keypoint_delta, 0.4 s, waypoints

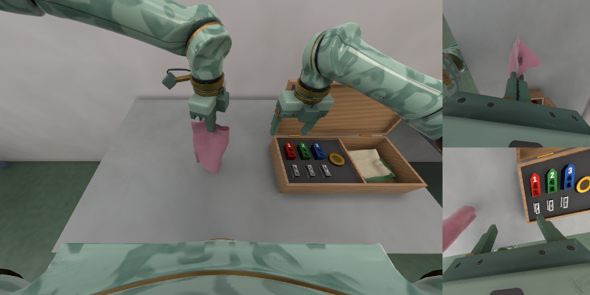R 201 328 296, 1 100 0, 100 -1 1, 84. L -28 307 293, 0 100 1, 35 -1 94, 2. Base. Head 0 54. Camera 590, 0 81 58, 100 0 0

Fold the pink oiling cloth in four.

R500500500 L511502514506500500495499495 E499500
